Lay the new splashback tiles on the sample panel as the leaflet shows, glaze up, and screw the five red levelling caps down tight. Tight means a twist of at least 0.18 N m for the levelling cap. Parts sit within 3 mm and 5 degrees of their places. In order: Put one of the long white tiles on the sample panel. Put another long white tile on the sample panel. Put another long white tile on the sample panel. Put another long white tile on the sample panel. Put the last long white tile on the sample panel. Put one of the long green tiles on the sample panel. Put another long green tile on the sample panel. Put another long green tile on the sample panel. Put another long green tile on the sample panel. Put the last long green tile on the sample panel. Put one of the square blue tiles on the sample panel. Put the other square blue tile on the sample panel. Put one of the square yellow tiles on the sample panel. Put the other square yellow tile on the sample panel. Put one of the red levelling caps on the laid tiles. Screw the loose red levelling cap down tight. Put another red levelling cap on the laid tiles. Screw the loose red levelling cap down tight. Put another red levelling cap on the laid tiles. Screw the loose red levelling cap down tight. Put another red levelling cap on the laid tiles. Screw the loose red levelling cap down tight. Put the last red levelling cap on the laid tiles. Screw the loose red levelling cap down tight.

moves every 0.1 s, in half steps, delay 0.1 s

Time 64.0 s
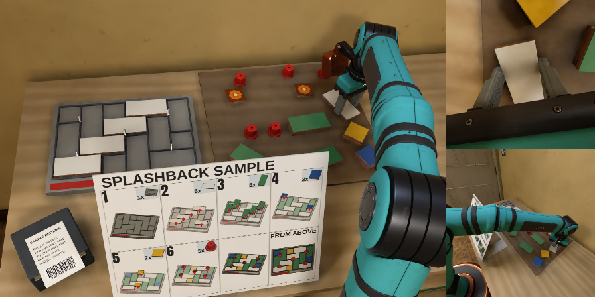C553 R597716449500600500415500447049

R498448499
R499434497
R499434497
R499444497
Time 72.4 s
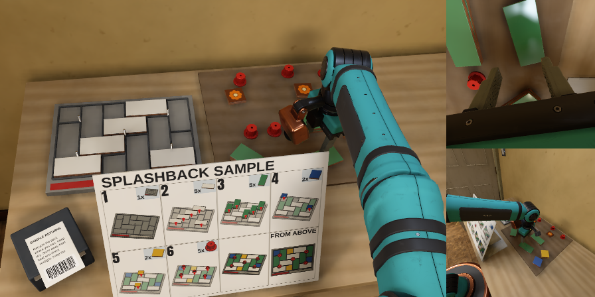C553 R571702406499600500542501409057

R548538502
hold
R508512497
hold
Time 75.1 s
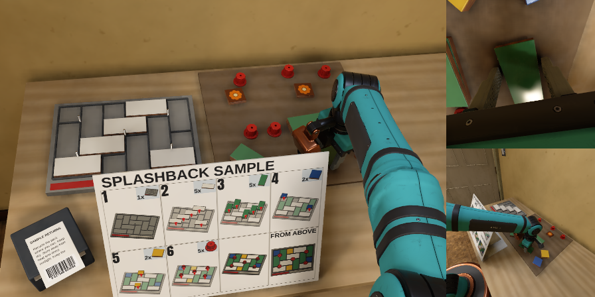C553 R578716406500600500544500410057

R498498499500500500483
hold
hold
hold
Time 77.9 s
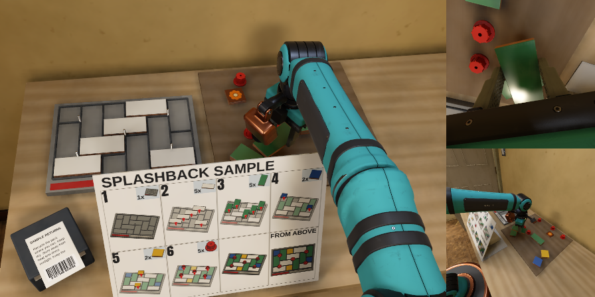C553 R538699409500600500569500427049

R305496508500456503500
R307498509500456503500
R307498508500456503500
R308498508501456504500
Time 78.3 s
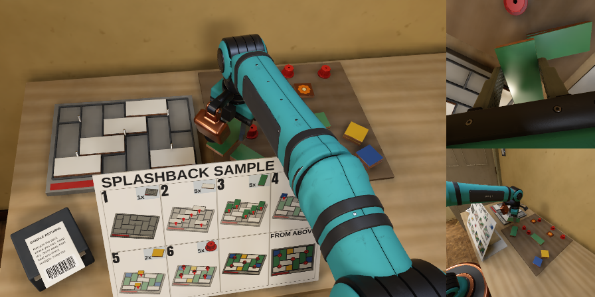C553 R509699410500600500583501445049

R307498507500456504500
R306498507500458504500
R307498508499458503500
R308498510499458503500
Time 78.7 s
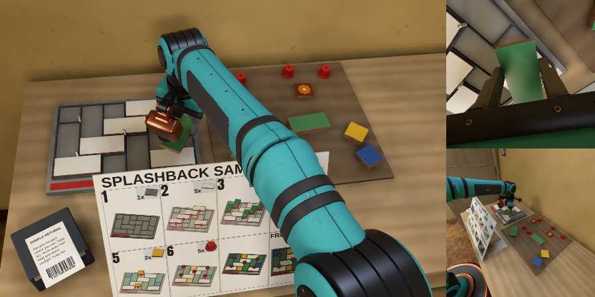C553 R480699412498600500594502465049

R307498510499456503500
R308498510499456504500
R308498509499456504500
R313502509501458504500
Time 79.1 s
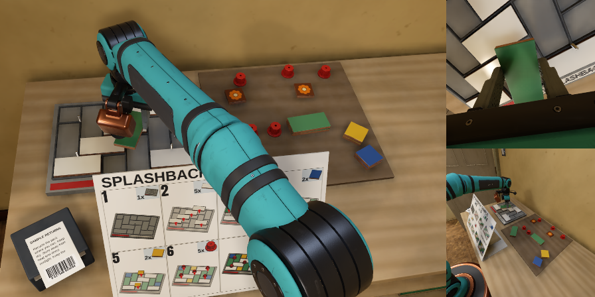C553 R450699414498600499599502488049

R320508507500460502500
R344522506500464502500
R374532504500472502500
R418536505500480502500
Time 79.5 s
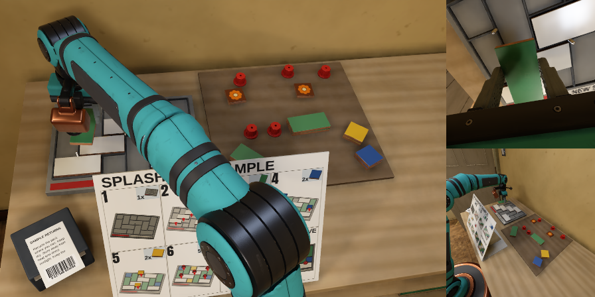C553 R423701415498600498600502508049

R452532501
R480522501
R494510499500498502500
hold
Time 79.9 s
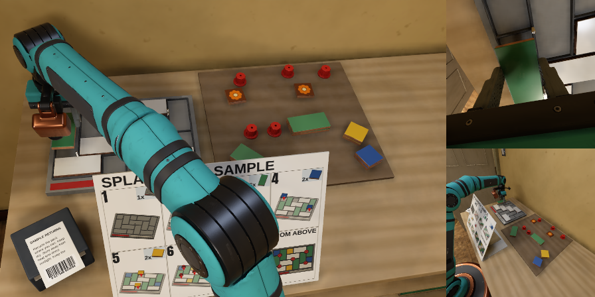C553 R415706415497600498599503515049

hold
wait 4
R504496501
hold
hold
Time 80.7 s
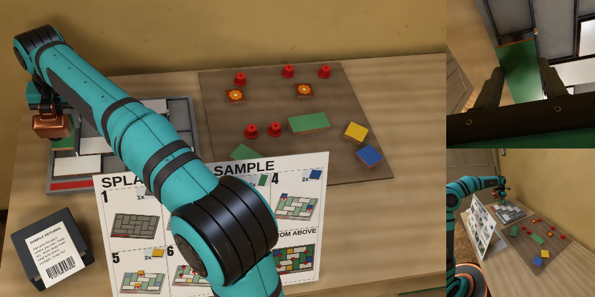C553 R415706416497600498599504515049

R504504501
R504512501
R502524500
R502528500
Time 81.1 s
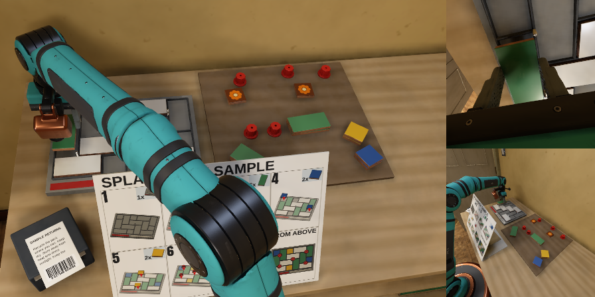C553 R415708416497600498599504515049

R500528498
R502522498
R503514496
R505508497500500498500
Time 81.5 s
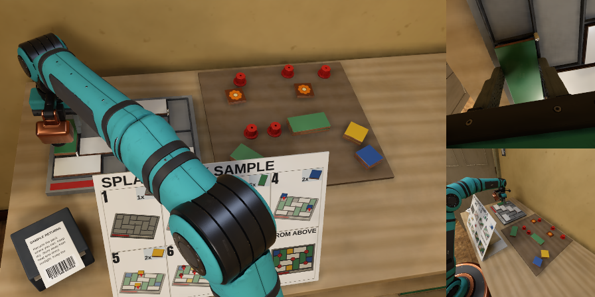C553 R415713416497600498599504515049

R505504497499500496500
R504504499497500493500
R502502498497500493500
hold
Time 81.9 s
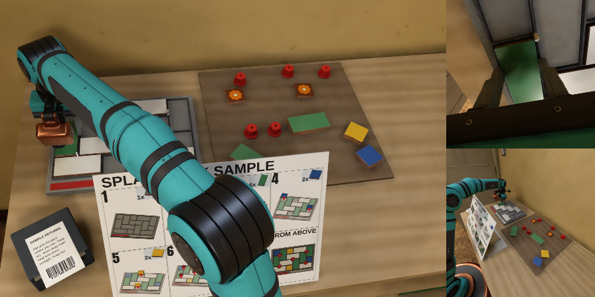C553 R415714416499600497599501515049

hold
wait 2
R502492500505500505500
R500490502511500508500
R500490502511500508500
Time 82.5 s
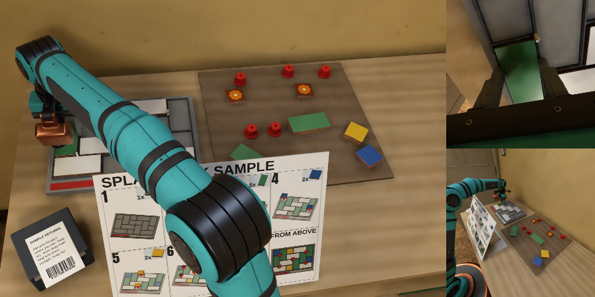C553 R415714416500600498599501515049

R500494500
R504498499
R507500495
R507502495498500498500
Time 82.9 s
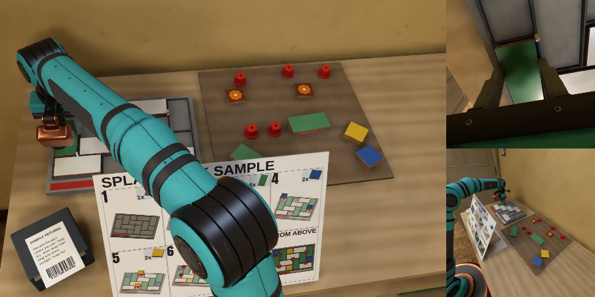C553 R415713416497600502599503515049

R507502497497500493500
hold
hold
hold
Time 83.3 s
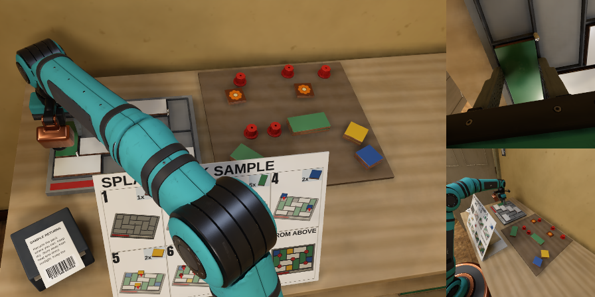C553 R415714415499600501599501516049

hold
R504500499500500498515
R504500499500500498508
hold
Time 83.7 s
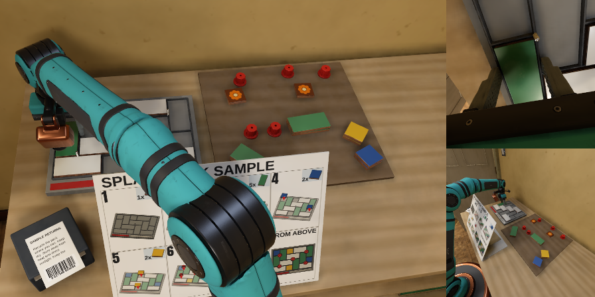C553 R416714416500600501599500516058

hold
R502494498
R502486498
R502474498
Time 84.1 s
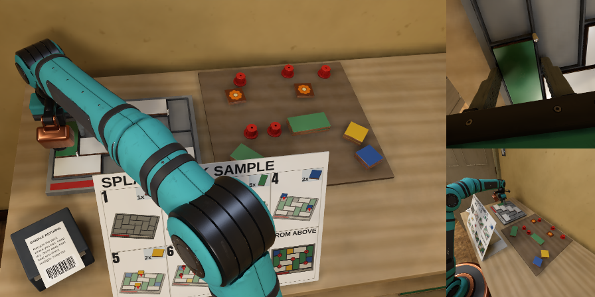C553 R415714415500600501599500516057

R506450499500502502500
R516430501500504502500
R554420504500514500500
R596426510500524500500
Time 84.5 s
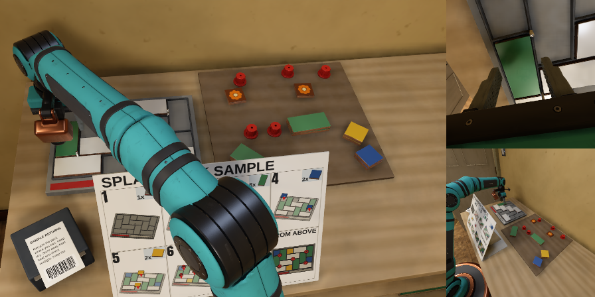C553 R417706416500600501599500513057

R635444514500536500500
R663466518500542500500
R675482519500546500500
R680492519500548500500
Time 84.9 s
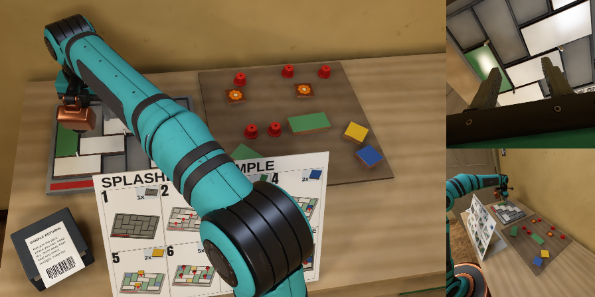C553 R440699418500600501600500493057

R682496520500548500500
R682496518500548500500
R683496518500548498500
R683496519499548498500
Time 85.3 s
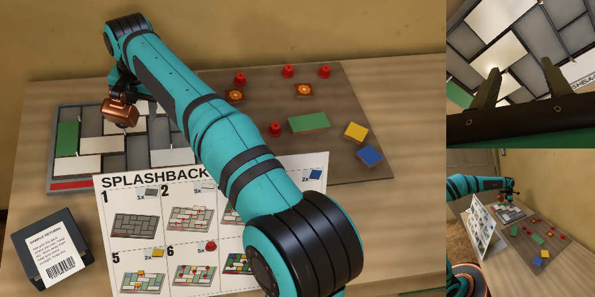C553 R467699421499600500595501468057

R683498518499550498500
R683498520500550500500
R683498519500548500500
R682496519502548499500
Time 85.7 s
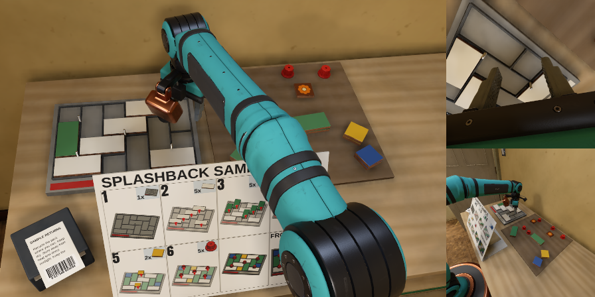C553 R495699425499600500583501444057

R684498519501548497500
R683498519500548497500
R683498518499548498500
R682498519499548499500
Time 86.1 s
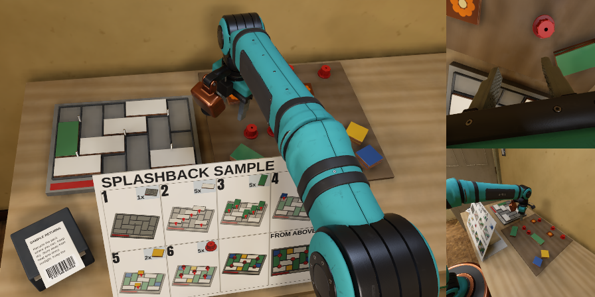C553 R523699428499600500566500425057

R683498520499550499500
R682498520501548498500
R675502520501548498500
R668508517501544498500
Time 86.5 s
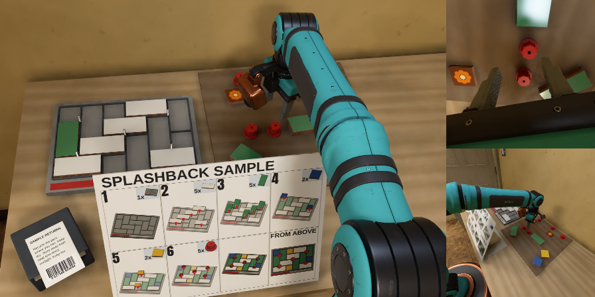C553 R551699431499600500545500411057

R642520515501538498500
R616530513501530498500
R578532507501520498500
R545530504501512498500
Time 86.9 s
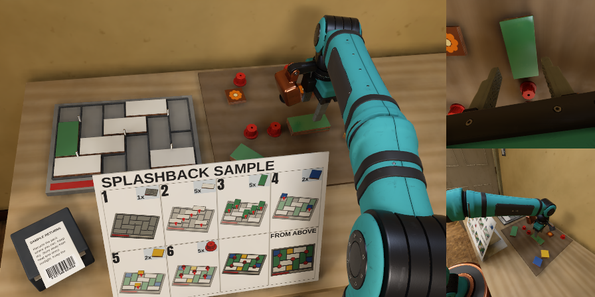C553 R570703433499600500528500404057

R521520500
hold
hold
hold
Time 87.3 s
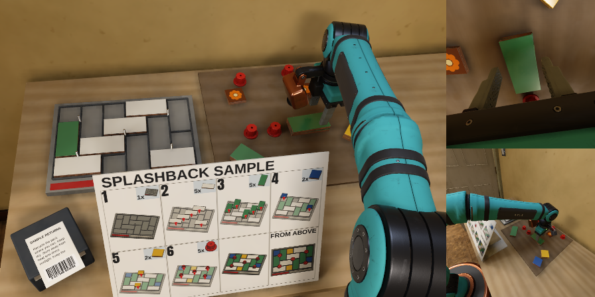C553 R573706434500600500526500403057

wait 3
R496498499
R494498498
hold
hold
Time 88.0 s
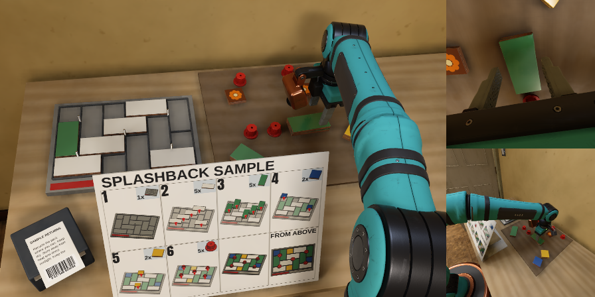C553 R573706434500600500526500403057

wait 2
R499506498
R499514498
R501526498
R501532498
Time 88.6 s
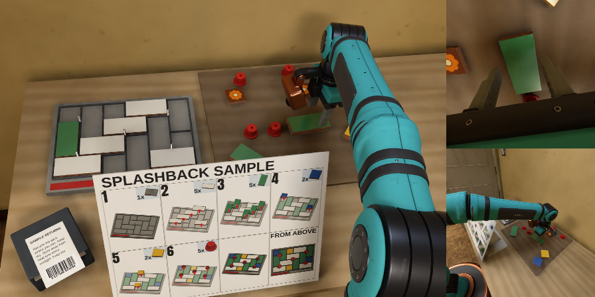C553 R573707434500600500526500403057

R501532496
R499526498
R499518498
R499512498
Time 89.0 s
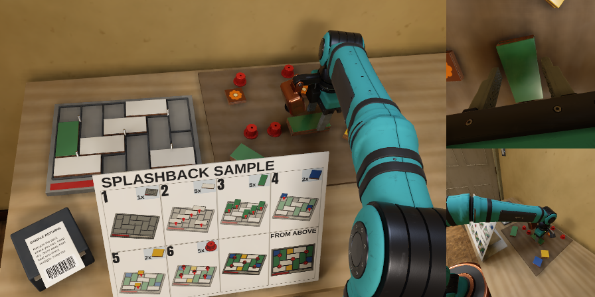C553 R573713434500600500526500403057

hold
hold
hold
R499498498500502500483
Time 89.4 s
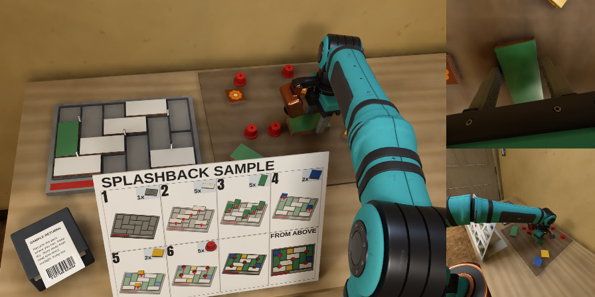C553 R573714434500600500526500403057

hold
hold
hold
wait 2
R499484498
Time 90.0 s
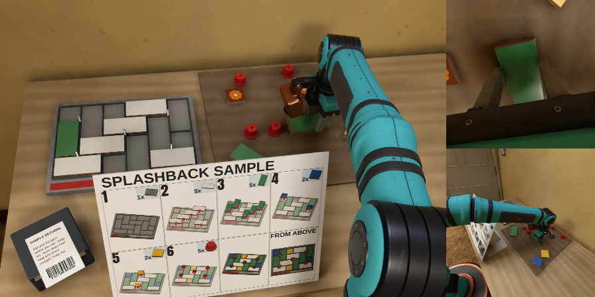C553 R573714434500600500525500403049

R499468498
R499446498
R499434498
R499436498
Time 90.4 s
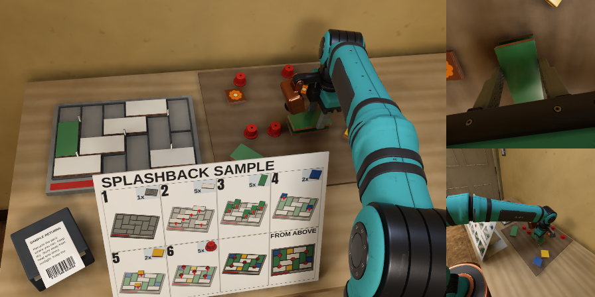C553 R573708434500600500525500403049

R499446498
R499464498
hold
hold
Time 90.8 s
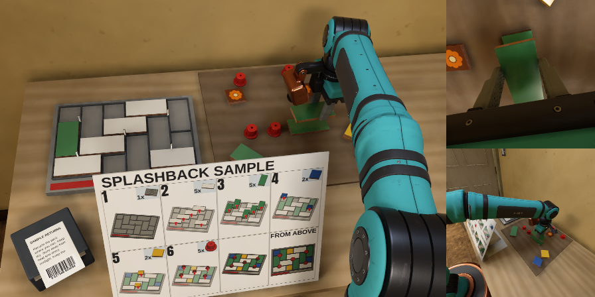C553 R573702434500600500525500403049

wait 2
R490490498500496500500
R478486498500492500500
R451482498500486500500
R422484497500478500500
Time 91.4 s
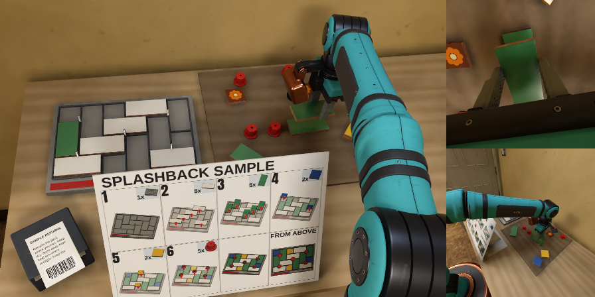C553 R571701434500600500527500404049

R387486496498468499500
R356490496498460499500
R334492494498452499500
R321494494499448502500
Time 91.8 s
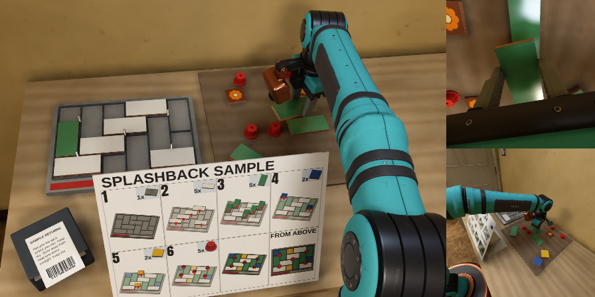C553 R554699433501600499543499410049

R314496495499446502500
R311496495499446502500
R310498495499446502500
R310498494499446502500
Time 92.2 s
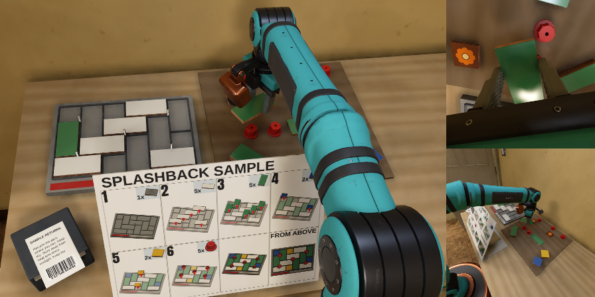C553 R526699433501600499566498425049

R310498493499446501500
R309496495499446501500
R310498494498446501500
R311496495498446501500
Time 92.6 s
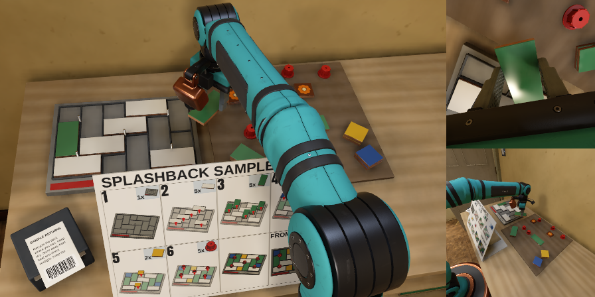C553 R497699433502600498585498447049

R311498496498444501500
R311498496498444501500
R311498495500444500500
R312498496500446500500
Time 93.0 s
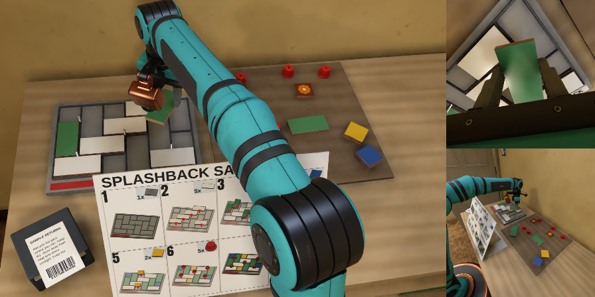C553 R468699432502600498596497474049

R316502495500448500500
R325510497500450500500
R349522497500456502500
R378530496500464502500
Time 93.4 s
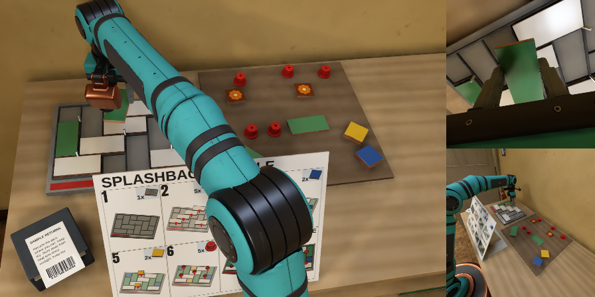C553 R440700432504600499600496501049

R420534497500476502500
R454532498
R480522499
R494512499
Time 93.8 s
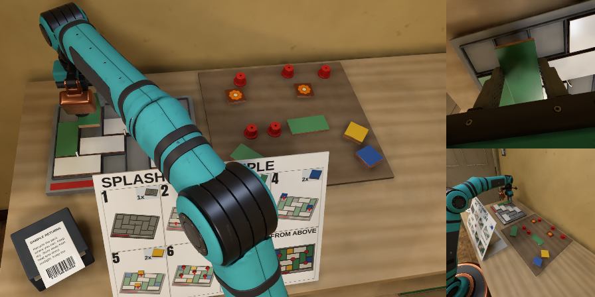C553 R427705431503600499599497514049

R500502500500498500500
hold
hold
hold
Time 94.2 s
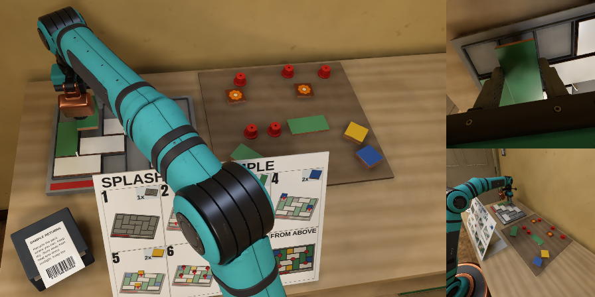C553 R426707432503600499599497516049

hold
hold
R504496499
R506496499
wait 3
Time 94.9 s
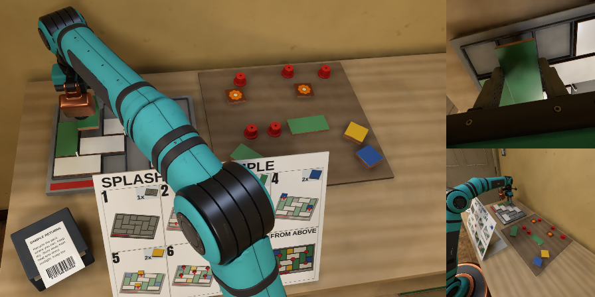C553 R426707432503600499599497515049

hold
R504504499496500499500
R504512499492500499500
R504522499
R504528499494500499500
R503526496
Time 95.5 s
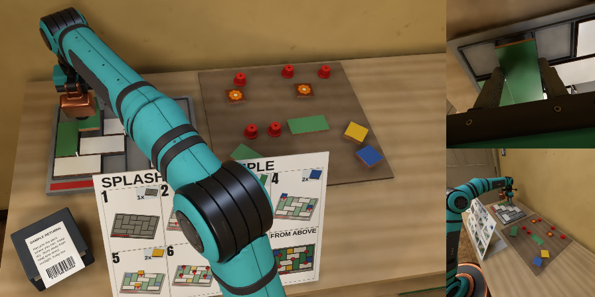C553 R427709432504600496599497516049

R502522498
R500514500
R500508502500500502500
R500504500501500504500
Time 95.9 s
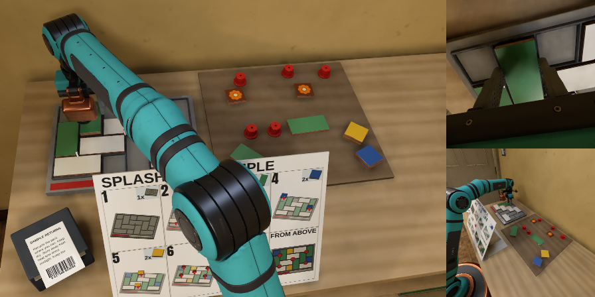C553 R427713432504600495599497516049

R500502500503502509500
R502500498
hold
hold
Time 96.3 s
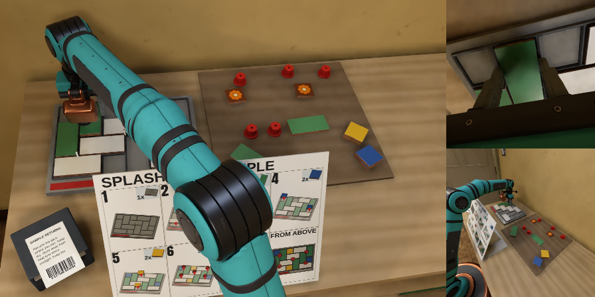C553 R427714432501600496599500515049

hold
R504492499505500497500
R505490497509498495500
hold
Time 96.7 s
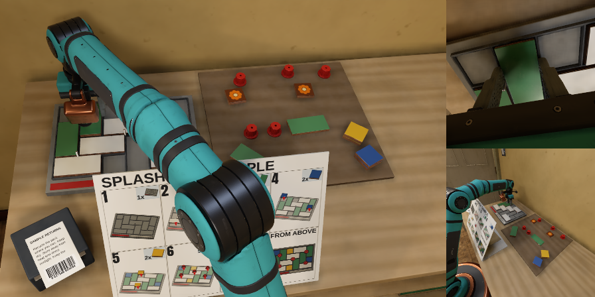C553 R427714432502600498599499515049

R505494497505500497500
R502500500
R497502504
R497502504501500504500
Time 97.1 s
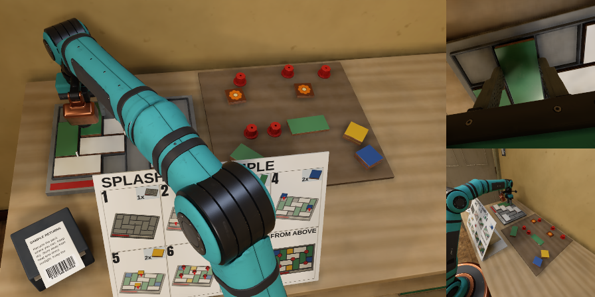C553 R427714432503600500599497515049

R498500502503500507500
hold
hold
hold
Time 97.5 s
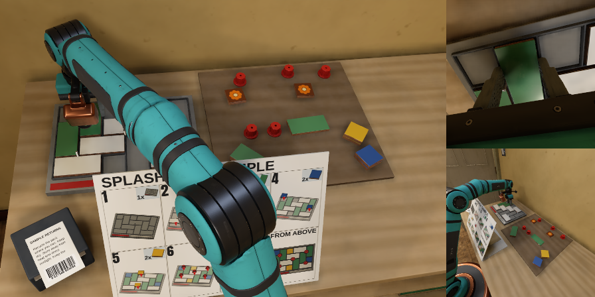C553 R426714432501600500599499515049

hold
R502498500502500502515
R502498502502500502508
R502498500
hold
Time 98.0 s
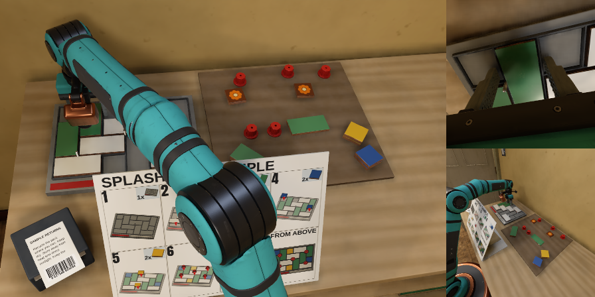C553 R426714432500600501599500515057

R502494498
R502486498
R502474498
R506450499500502502500
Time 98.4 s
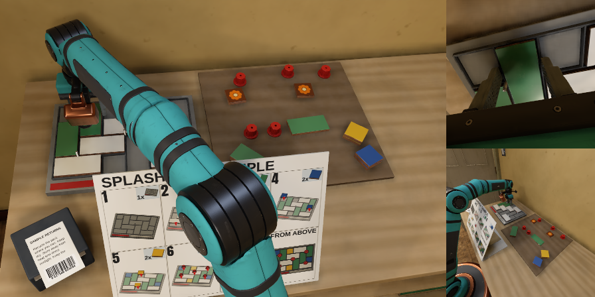C553 R426713432500600501599500515057

R518428499500504500500
R557420501500516500500
R599426500500528500500
R641446500500540500500
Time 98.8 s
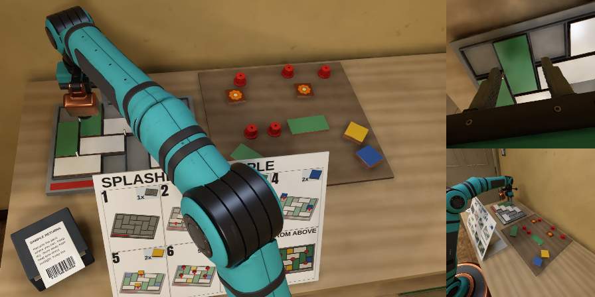C553 R432703432500600501600500509057

R667466501500548500500
R680484500500550500500
R684492501500552500500
R687496500500552500500
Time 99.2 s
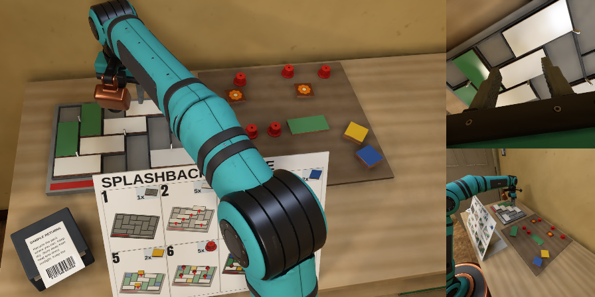C553 R458699433500600501599500483057

R686496499500554500500
R687498500500554500500
R687498499499554498500
R687498498499552498500
